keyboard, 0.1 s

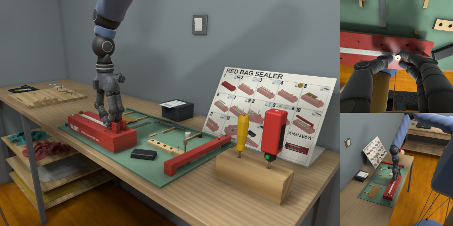R -226 307 887, 0 100 -1, 75 0 -67, 14, tips 0 -19 177, 15 17 178, -15 17 178. Camera 406, 0 30 95, 100 0 0

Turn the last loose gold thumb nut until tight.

> s1 q11
